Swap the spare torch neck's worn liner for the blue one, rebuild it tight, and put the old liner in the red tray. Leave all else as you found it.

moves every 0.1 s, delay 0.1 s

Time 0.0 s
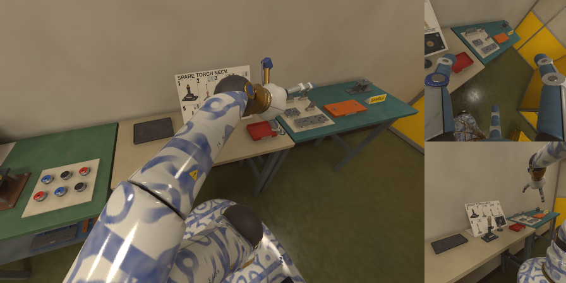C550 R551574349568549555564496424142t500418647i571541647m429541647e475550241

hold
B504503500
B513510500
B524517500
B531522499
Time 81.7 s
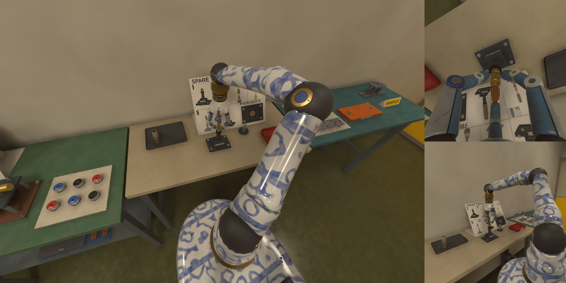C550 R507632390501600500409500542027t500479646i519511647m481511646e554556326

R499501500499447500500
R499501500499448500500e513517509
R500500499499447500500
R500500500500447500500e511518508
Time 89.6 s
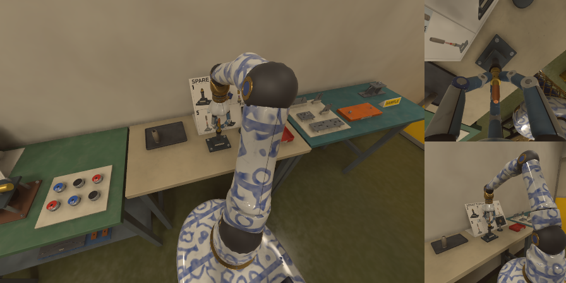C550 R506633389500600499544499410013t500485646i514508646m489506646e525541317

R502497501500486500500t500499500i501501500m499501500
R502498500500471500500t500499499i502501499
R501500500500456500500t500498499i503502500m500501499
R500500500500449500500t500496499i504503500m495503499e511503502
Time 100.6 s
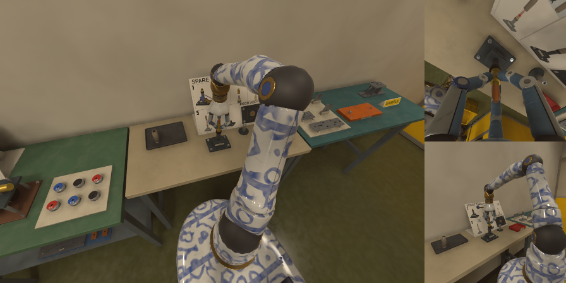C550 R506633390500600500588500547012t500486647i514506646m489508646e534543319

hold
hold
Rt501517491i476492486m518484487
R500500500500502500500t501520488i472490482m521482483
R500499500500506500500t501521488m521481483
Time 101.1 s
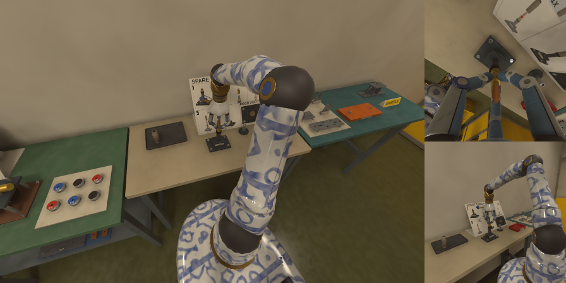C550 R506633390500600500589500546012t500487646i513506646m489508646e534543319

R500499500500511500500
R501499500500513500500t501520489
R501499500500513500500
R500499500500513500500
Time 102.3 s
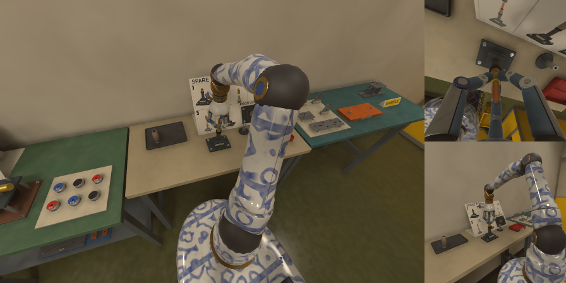C550 R506633390500600500600500509011t500487646i514506646m490508646e531542318

R500500500500500500500
Rt501520488m518478483
Rt501520489i470493482
Rt501520489i470494482m518477483
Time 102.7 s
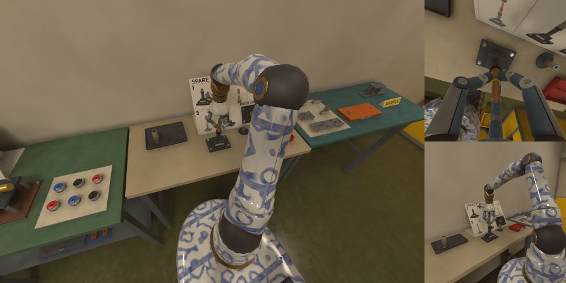C550 R506633390500600500599500511012t500486647i514505646m490509646e531542318

Rt501520489
Rt501518490i473491483m519481484
Rt501509496i487496494m509491494
R500499500500500500500t500499500i500500501m500500501
Ri501501500m499500500
Rt500499500m498500500
R500491500t500499499i501502499m498500499
R500478500t500497499i502503499m497501499
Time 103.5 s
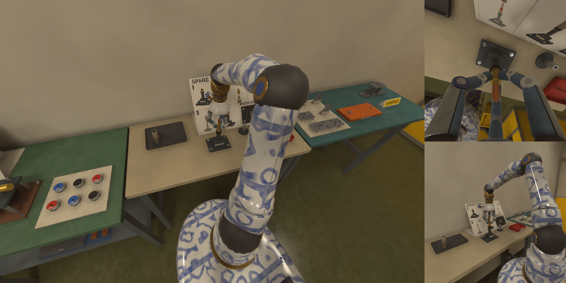C550 R506632390500600500599500511017t500484647i516507647m487510647e531542317

R500464500t500490499i507506499m490504499
R498456500t500488500i508506500m489505500
R482468501500491500500t500492501m491503501
R460489502499479500500e494505512
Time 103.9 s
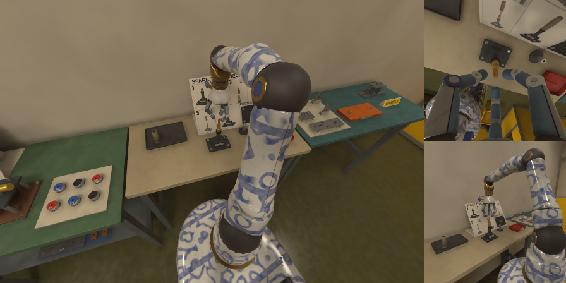C550 R503616390500600501599500516037t500473646i523513646m478514646e528539314

R446506504499472499500t500499500e492511522
R442515504500470500500e488514526
R440519503500469500500e485517528
R439521503500468500500
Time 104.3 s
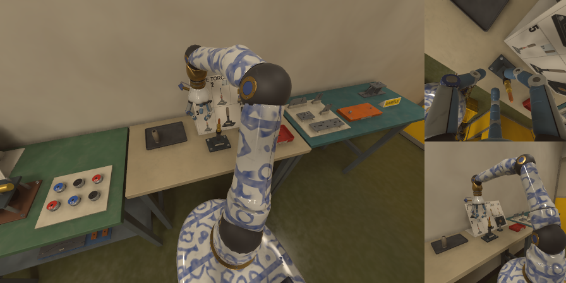C550 R475622391501600500578500562040t500472646i524513646m476514647e523545325

R440521503500468500500
R441520502500469501500
R441520503500469501500
R441520503501469501500e466530524
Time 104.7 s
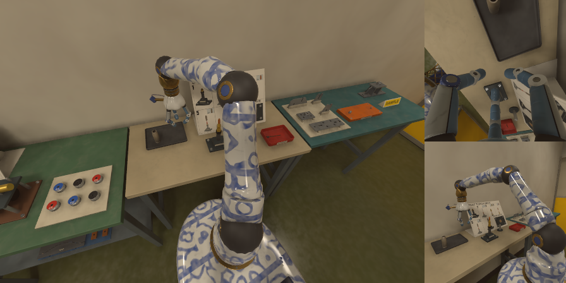C550 R452630392501600499546501589040t500472646i524513646m476514647e510556338

R441520503501469500500e463534521
R444519503501470500500
R454516502501476501500
R467512501501483501500
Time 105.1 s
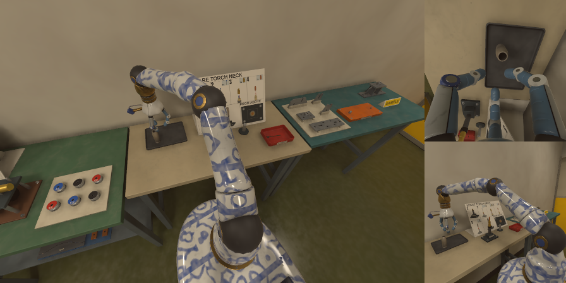C550 R429638393501600499505501600040t500472646i524513646m476514647e493571345

R482506501501490500500
R493502501
hold
R501500500500500501500
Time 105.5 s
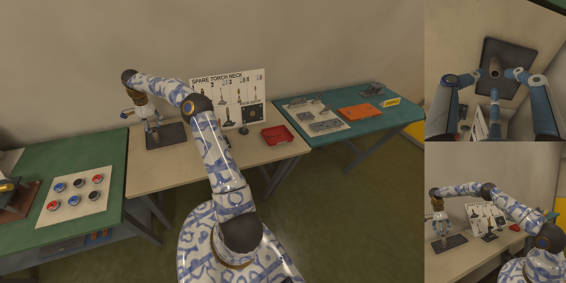C550 R424640394501600500496500600040t500472646i524513646m476514647e488574345

R500500500
Rt500501500
R500505500
R500515501
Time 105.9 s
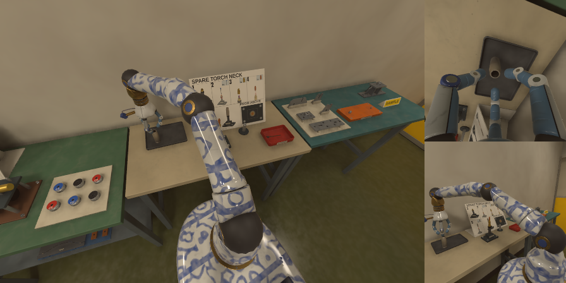C550 R424641394500600500496500600039t500473646i524513646m476514647e489574345

R500524501
R500529500
R501527500
R500521500
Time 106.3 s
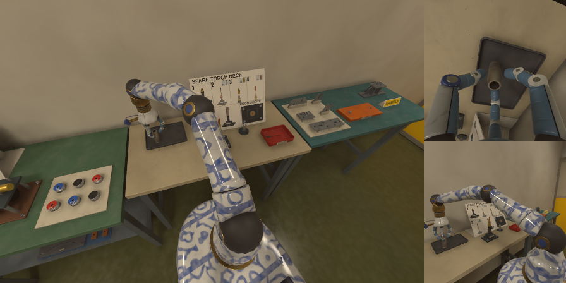C550 R424652394500600500496500600039t500473646i524513646m476514647e489578347

R500512499
R500504499
hold
hold
R501500500t500503500i497499500m504498500
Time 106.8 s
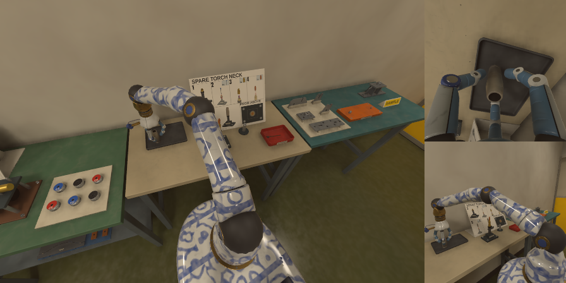C550 R424655394500600500496500600039t500473646i524513646m476514647e489579348

R502501500t500504500i496498500m505497500
R502501500t500504500i496498500
Rt500504500i496498500m505497499
Rt500504500i496498500m505497499
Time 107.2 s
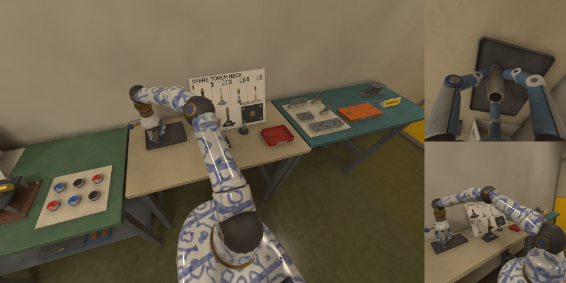C550 R425656394500600500496500600029t500478646i520511646m481511647e490578348

Rt500504500i496498500m505497500
Rt500501500i499500500m501500500
Rt500507497i491495496m509495496
R500498500t500513493i483490490m517490489
R500495500t500518491i477487486m522487486
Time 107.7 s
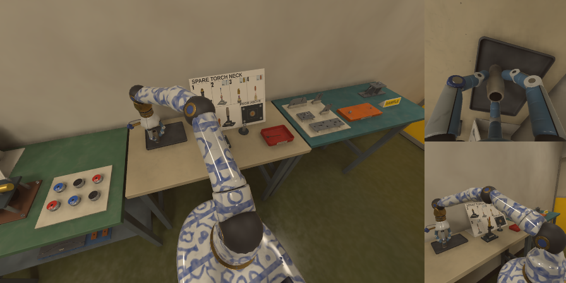C550 R425656394500600500496500600023t500480646i518510646m484509646e490578348

R501485500e503496499
R505474499t500516492i479488487e506490497
R519467499500503500500e517480495
R535464498500506500500e531471492
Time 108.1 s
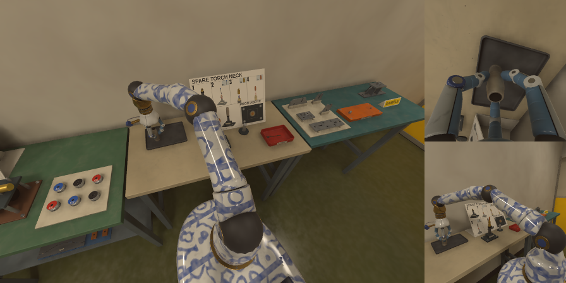C550 R427648393500600500496500600022t500481646i517510646m484509646e494573346

R547466498500507500500e539467489
R552469498500508500500e541468486
R553470497499508500500e540471483
R555470497499508500500e537473480
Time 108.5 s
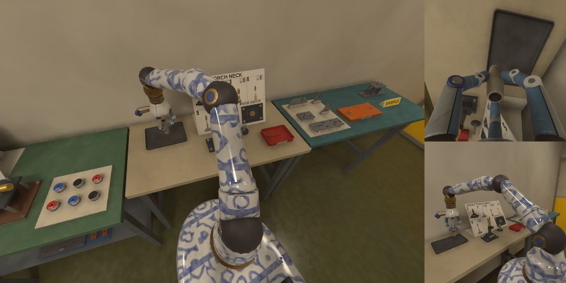C550 R450632392500600501509499600022t500481646i517510646m484509646e511559340

R555471497499508500500e534476478
R555471497499509499500e531478476
R554471497499509499500
R554471497499508500500
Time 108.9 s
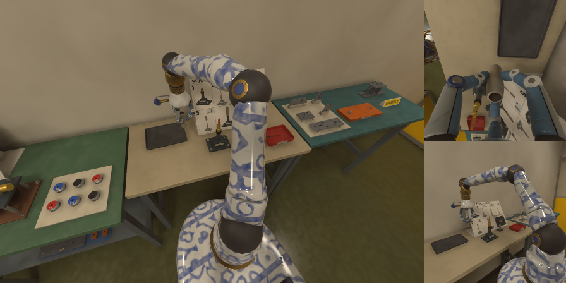C550 R471621391500600501520499598022t500481646i517510646m484509646e525549329

R554470497499508500500
R555470497500508499500
R553473498500508499500e516490478
R548478498499508499500
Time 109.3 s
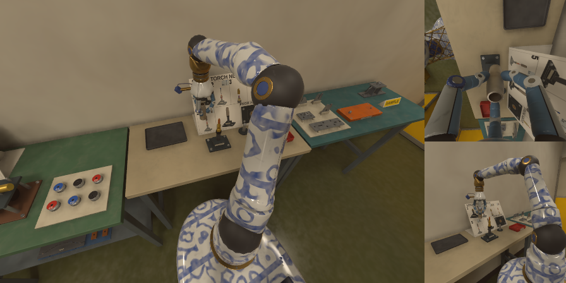C550 R497607390500600501533499594022t500481646i517510646m484509646e533542317

R534494498499505500500
R518509499
R507510500500501499500
hold
